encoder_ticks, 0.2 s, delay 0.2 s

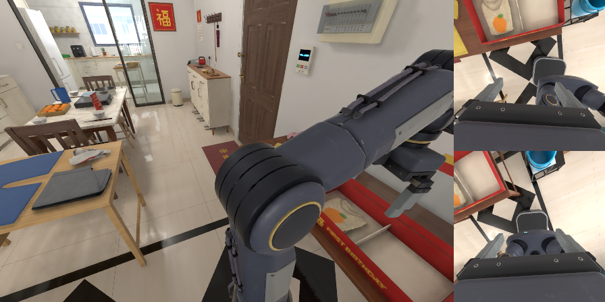R joints -58 31 -20 49 -5 115 38, 377 16 424, 0 0 -100, 0 -100 0, 110. L joints 73 -19 53 77 -4 108 -22, 305 325 403, 0 0 -100, 0 -100 0, 110. Torso joints 425. Base. Head 86 34. Camera -22 89 677, 6 82 -56, 100 -7 0
1384,2404,1819,2602,1986,3352,2481,110,2877,1834,2649,2921,2002,3273,1797,110,425,0,0,2048,3026,2439

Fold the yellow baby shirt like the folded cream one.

1383,2405,1818,2602,1986,3352,2481,110,2877,1834,2649,2921,2002,3273,1797,110,425,4,116,2079,3026,2439
